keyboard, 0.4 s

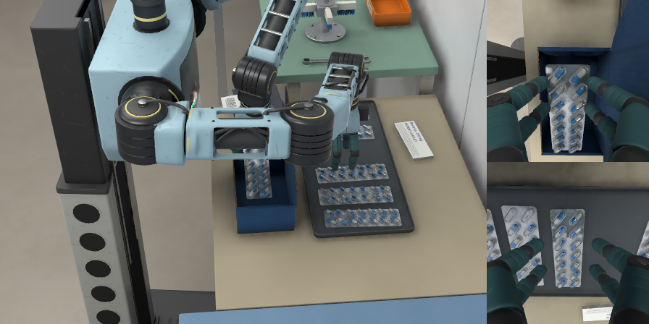R 179 1098 1372, 0 100 0, -7 0 100, 54, tips 19 -35 131, 19 35 131, -19 35 131, -19 -35 131. L -8 1036 1325, -2 97 26, 100 0 5, 43, tips 19 29 131, 19 -30 131, -19 -30 131, -19 29 131. Base. Camera 1961, -2 63 78, 100 3 0

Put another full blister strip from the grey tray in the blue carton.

R> f34 L> d3 f53 w1 x15
